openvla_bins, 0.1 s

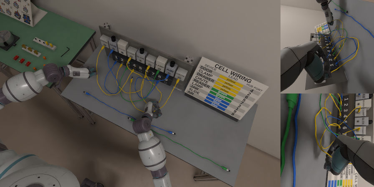R 135 108 1307, 76 7 64, -26 -88 40, 0, tips 24 46 134, 28 64 135, 9 54 93. L -326 -164 1257, 26 -42 87, -96 -22 18, 6, tips 24 -39 133, 27 -77 135, 9 -54 92. Base. Camera 1279, 0 -42 -91

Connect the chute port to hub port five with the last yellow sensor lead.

128 129 127 128 128 128 0 128 129 128 128 128 128 128 128 128 128 128 128 128 128 128 14 128 128 128 128 128 128 128 128 128 128 128 128
